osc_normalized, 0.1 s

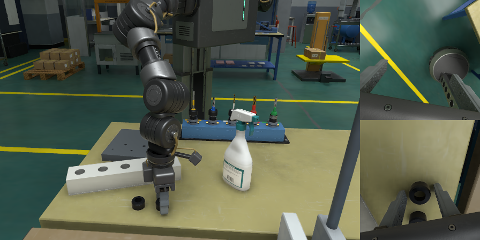R 498 -610 17, 0 0 -100, 91 -42 0, 48. L 376 510 441, 0 0 -100, 0 -100 0, 110. Base. Camera 991 -936 503, -72 56 -39, 61 79 0

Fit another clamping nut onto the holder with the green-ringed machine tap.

[0.001, 0.001, -0.002, 0.000, 0.000, 0.000, 0.56, 0.000, 0.000, 0.000, 0.000, 0.000, 0.000, -1.00, 0.000, 0.000, 0.000]
